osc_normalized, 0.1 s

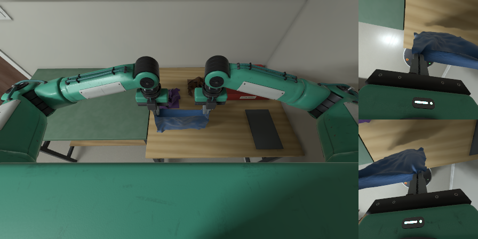R 451 -114 315, 0 -1 -100, 0 -100 1, 2. L 447 97 315, 0 1 -100, 1 -100 -1, 2. Base. Head 0 60. Camera 123 0 815, 50 0 -87, 0 -100 0

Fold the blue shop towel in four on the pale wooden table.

[-0.042, 0.002, -0.031, 0.000, 0.000, 0.000, 0.96, -0.039, 0.000, -0.032, 0.000, 0.000, 0.000, 0.98, 0.000, 0.000, 0.000, 0.000, 0.000]
